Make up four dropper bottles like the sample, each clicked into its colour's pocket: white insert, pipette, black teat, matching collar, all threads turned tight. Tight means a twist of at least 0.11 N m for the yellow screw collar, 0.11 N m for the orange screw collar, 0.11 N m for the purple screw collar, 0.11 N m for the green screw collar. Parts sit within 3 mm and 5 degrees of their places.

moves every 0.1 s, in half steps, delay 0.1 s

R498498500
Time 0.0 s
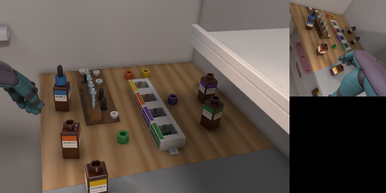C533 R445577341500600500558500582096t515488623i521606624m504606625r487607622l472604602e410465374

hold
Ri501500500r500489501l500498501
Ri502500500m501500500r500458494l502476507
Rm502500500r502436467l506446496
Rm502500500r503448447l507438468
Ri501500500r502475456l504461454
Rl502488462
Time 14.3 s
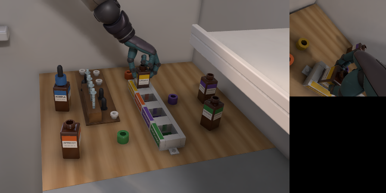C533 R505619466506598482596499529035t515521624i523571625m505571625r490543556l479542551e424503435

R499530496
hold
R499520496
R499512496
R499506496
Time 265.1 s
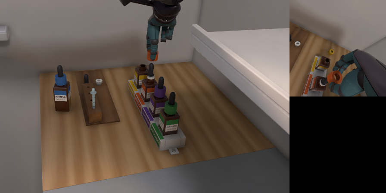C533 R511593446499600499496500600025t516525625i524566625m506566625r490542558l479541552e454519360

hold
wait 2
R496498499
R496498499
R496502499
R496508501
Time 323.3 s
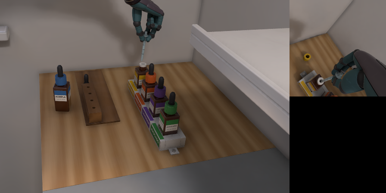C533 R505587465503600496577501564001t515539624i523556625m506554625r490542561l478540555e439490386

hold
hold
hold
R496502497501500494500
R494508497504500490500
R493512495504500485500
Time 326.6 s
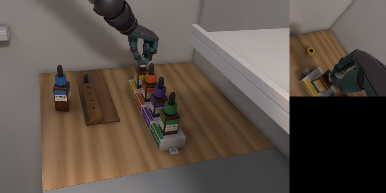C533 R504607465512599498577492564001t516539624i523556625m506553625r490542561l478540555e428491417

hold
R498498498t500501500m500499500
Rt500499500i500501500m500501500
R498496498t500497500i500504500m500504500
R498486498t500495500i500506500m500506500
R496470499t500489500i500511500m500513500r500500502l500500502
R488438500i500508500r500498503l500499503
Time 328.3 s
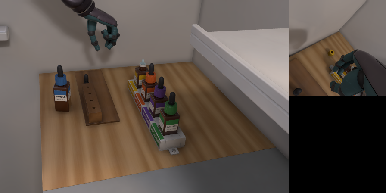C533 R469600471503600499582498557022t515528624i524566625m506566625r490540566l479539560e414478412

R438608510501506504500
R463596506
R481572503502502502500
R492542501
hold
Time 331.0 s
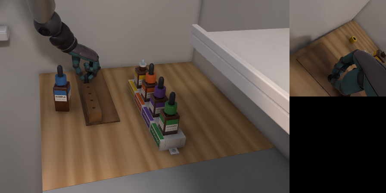C533 R457629474500600500585500553009t515535624i524559625m506560625r490540562l479539556e433497420

R500488498
R500472498
R505442497m500497500r500501499l500500499
R513414496t501505499
R530392493
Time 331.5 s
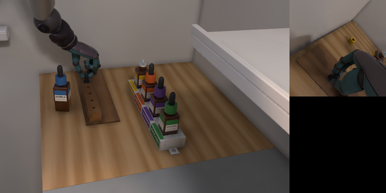C533 R457626474500600500585500553009t515535624i524559625m506560625r490541561l479540555e431494418

R546382489
R567386486r500500499
R585394487500500498500i499497499m500497498e445452475
R597404487t500505498e492472450
R606412484l500501499e535490422
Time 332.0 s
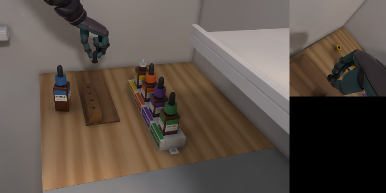C533 R467604472500600500585500553008t516535624i524559625m507559625r490541560l479540555e416480413

R611416479e560504404
R615418478e566514403
R619430476500498498500e568526414
R621446477
R604492480
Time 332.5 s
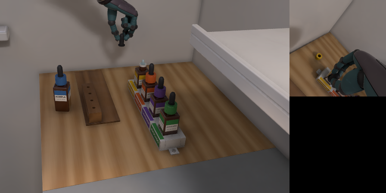C533 R489588468501600500585499553008t516535624i523558625m507559625r490541560l478541554e425480396

R577536484
R544562491
R521558495
R506538499
R500518498
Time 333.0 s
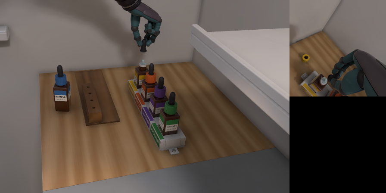C533 R504592465501600500584499554008t516535624i523558625m507559625r490541560l478541554e436488393

hold
hold
hold
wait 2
R498506500498500500500
R498512502496500499500
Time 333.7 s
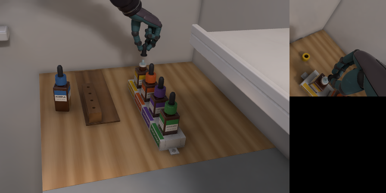C533 R505595465502600500584498554008t516535624i523558625m507559625r490541560l479541554e436489395

R496520501
R498520502
R498520498
R498520500
R498520498t499505499r499501499
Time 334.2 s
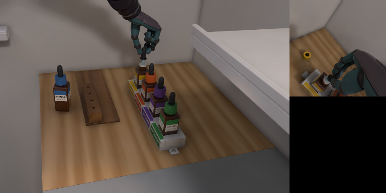C533 R505598466502600498584499554008t516535624i523558625m507559625r490541560l479541554e437490397

R498518498
R498512498500500498500
hold
hold
hold
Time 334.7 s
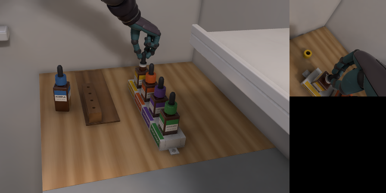C533 R505602466502600498584499554008t515535624i523558625m507559625r490542559l478541554e437491400

hold
R498498500t500504499i500499500
R498496500t500501500m500499500
Rt500499500i500501500m500501500
Rt500497500i500503500m500503500
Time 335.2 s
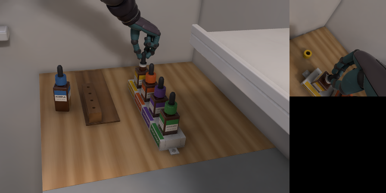C533 R505602466503600498584499554009t515534625i524558625m507559625r490542559l478541554e437491401

Rt500495500i500506500m500505500
R498496498t500493500i500508500m500508500r500499503l500500502
R498488498i500505500m500505500r500499505
R498474500t500495500i500504500m500504500l501498503e504496476
R500452512500498500500t500491500i500509500m500509500r500499503l501498503e507496469
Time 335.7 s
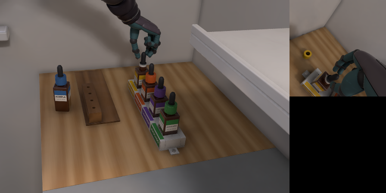C533 R505601466503600498584499554024t514527625i524566625m507567625r490541562l478541555e437491400

R503442531500496502500r500500502l501499503e511502471
R507474560502492502500r500500502l500500502e524526502
R509522584502490502500l500500502e537556534
R511564599502488502500e547580558
R510584605502488502500
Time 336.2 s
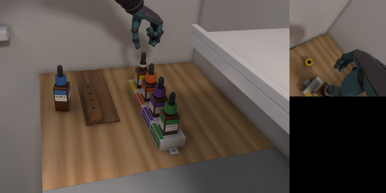C533 R506597475502600499582499557041t514519625i524575625m507576625r490541566l478539559e440494398

R511594599502488502500
R508602590502490502500
R507606570502492500500
R502604549502494500500
R502584527
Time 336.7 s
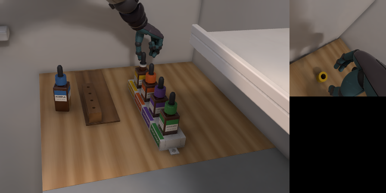C533 R508616494500600499578501563041t514519625i524575625m507576625r490541566l478539560e448513411

R500560510
R499534504
hold
hold
hold
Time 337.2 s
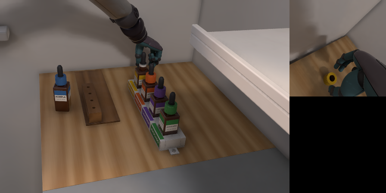C533 R509627496500600500577500564041t514519625i524575625m507576625r490541566l478539560e450523416

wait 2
R498502498
R498510498
R498522498
R498530498t501506500i500496500m500495500
R498530498e503522507
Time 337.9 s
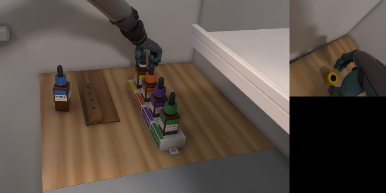C533 R509629496500600500577500564041t514519625i524575625m507576625r490541566l478539560e450523417

R498524498t500506500i500496500e503520505
Rt500505500i500496500m500495500e502512502
Rt500505500i500496500
Rt500505500i500496500m500495500
Rt500500499i500498500m500501500
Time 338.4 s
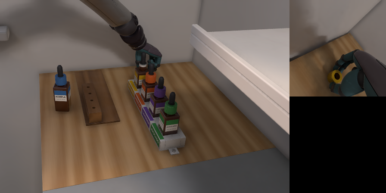C533 R509633496500600500577500564027t515526625i524569625m507569625r490541566l478539560e450526418

Rt500505498m499498499l501500499
Rt501509498i500498500m499497499r500500497l501500497
hold
Rt501507499i499497499r500500497
Rm500496499r500500497l500500498
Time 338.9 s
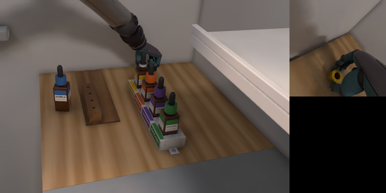C533 R509633496500600500577500564026t515528624i524569626m506569625r490541563l479539557e450526418

Rl500500498
Rr500500497l500501498
Rr500500497l501501498
R498494498
R498482498t500506499r500501498l500501498
R497460495
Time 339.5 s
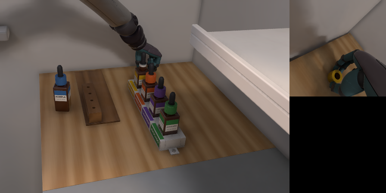C533 R509633496500600500577500564026t515527624i523568625m506569625r490540559l479540554e450526418

R497430491500498498500
R496404477500494498500t500507498r500501499e502440450
R494388461500490500500e504430426
R491382442500486502500e505428402
R491382428500482502500e503432389
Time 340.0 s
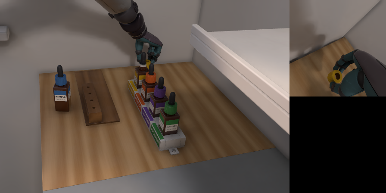C533 R508620494501600500575500566026t515527624i523568625m506569625r490542558l478541552e450517412

R489386417500480502500e501438379
R487386413500478500500e496446374
R488390411500478500500e492454373
R486392409500478500500e488464373
R487428415500480502500e493482392
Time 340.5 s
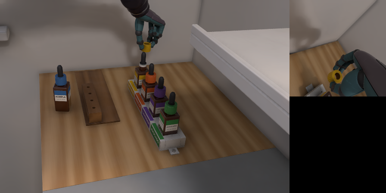C533 R506597478500600500566500575026t515527624i523568625m506568625r490542558l478541552e449504388

R491486432500484502500
R493534454500488502500
R496550477
R497540491
hold
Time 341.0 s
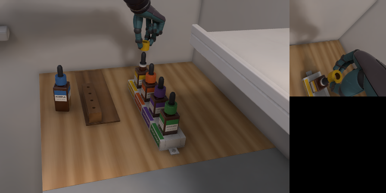C533 R505593466500600500558500582026t515527624i523568625m506569625r490542558l478541552e449503374

R496510497
Rt499506499
hold
hold
hold
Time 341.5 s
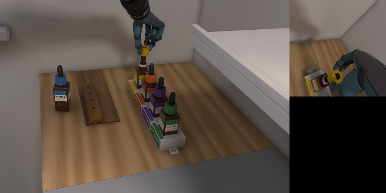C533 R505596465500600500557501582026t514527624i523568625m506568625r490542558l478541552e450504374

hold
hold
R498498502
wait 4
R496502499498500500500
R496508501
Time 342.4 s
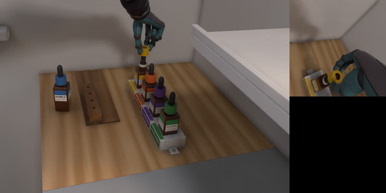C533 R505596465500600500558501582026t514527624i523568625m506568625r490542558l478541552e450504374

R496512501
R498514502
R498514500
R498514498t501507499
R498520498
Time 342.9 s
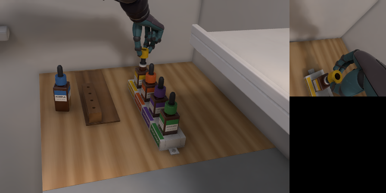C533 R504599466500600499557501582026t514527624i523568625m506568625r490542558l478541552e450505375

R498528500
R496534499
R498536500
R496530499
R498520500
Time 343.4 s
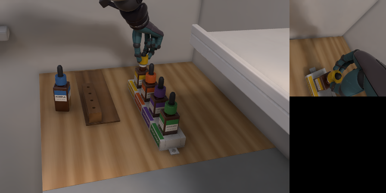C533 R504604466500600499558501582026t514527625i523568625m506569625r490542558l478541552e451507377

R498510498
hold
Rt501506499i500499500
Rt501505499m500497499r500500501
Rl500500501
hold
R498502500500516500500t502510497i500496499m500495498e487478528
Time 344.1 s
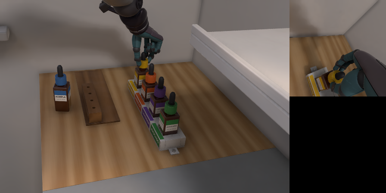C533 R505607466500600499558501582026t514527625i523568625m506568625r490542558l478541553e452508378

R498504502500542500500t502514496i499494498m500493497r500500499l500500499
R498504502500568498500t502514496r500501498
R498500502502586498500m500493498l500501498
R500498500502596498500e382434698
R500496498502602498500t503514497
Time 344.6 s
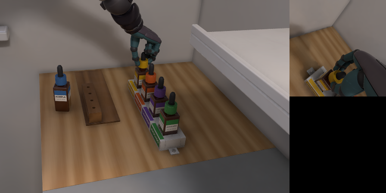C533 R504608466499600499582501557025t513528624i523567624m506568624r490543557l478542552e443497396

R502496498501612496500e410496648
R502496498499626496500
R502496498499638496500
R500496498498646498500
R498496498498650498500
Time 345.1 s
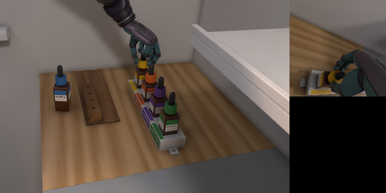C533 R505607466499600500598501479025t515527624i523567624m506568625r490543557l478542551e427495425

R498498498498652498500e524608567
R496498497498648500500
R496498497500640500500
R496498497500626500500t502511497i500496499m500495498r500500499
R494498497500588500500t500504499i500499500m500498499
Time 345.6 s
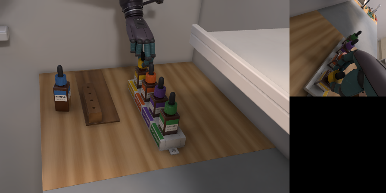C533 R505607466500600500534500406025t515527624i523567624m506568625r490543557l478542551e431515438

Rt500499500i500501500m500501500r500500501
R496496497500516502500t500496500i500503500m500503500r500500501
R496498497500496502500t500495500i500505500m500505500
R498498498500460500500m500504500
R498498500500424500500t500496500i500501500m500502500r500499502l500499501
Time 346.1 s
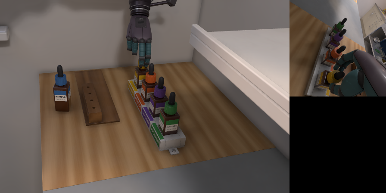C533 R505607466500600500508500400034t515523624i523571625m507572625r490543557l478542551e436528439

R498496500500390500500r499500503l501498505e452380484
R496496497500370500500i500500501r499500504l500499503
R496498497500358500500r500499504l501499505
R496498497500352500500r500500503l501499504
R496498499500350500500i500501500r500500502e487412429
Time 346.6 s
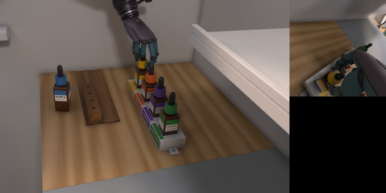C533 R505607466500600500576500435038t515520624i524573626m507573625r490542562l478540556e427507436

R496498499500350500500r500500502l500499502
R494498499502360500500l500500502
R494500499502374500500
R496500499502386500500r500499501
R498500498502396498500
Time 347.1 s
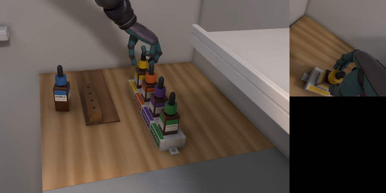C533 R504608466499600499597501525038t515520624i524573626m507573625r490542564l479539560e429493420

R502498498504404499500r500499501
R504494499504408499500r500499501
R506490499504410499500
R509486497504408499500
R509486495504406501500e574682352
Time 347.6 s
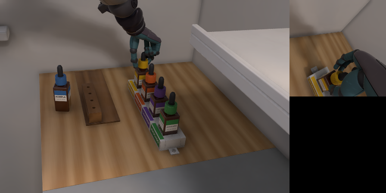C533 R504609467500600498560502580038t515520624i524573626m507573625r490540566l479539560e449503385

R507488493504400501500e557692398
R505492493504388503500e541682456
R503496494504376501500e531658519
R501498496504364501500
R496500497504366501500t500505500i500494500m500495500
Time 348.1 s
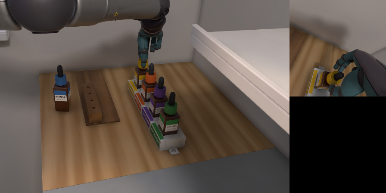C533 R505607466500600499490501599038t515520624i524573626m507573625r490540566l479539560e461538367

R494500499502402502500
Rt500505500i500494500m500495500
Rt500505500i500494500m500495500
Rt501500500i500494500m500495500
Rt500499500i500499500m500495500
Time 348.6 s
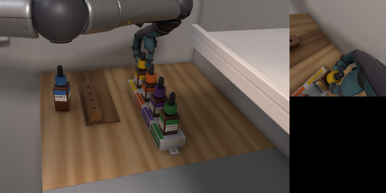C533 R505607466500600500442499581027t515524625i524566626m507567625r490540566l479539560e462548383

Rt501506499i500497499m500499499
Rt501513497i499496498m500498498r500501498l500500498
R498498498500502500500t501518496i499493498m499496498r500500497l501500497
R496498497500530500500m499494498
R496498499500574498500i499492498r500500497l501501497e498480409
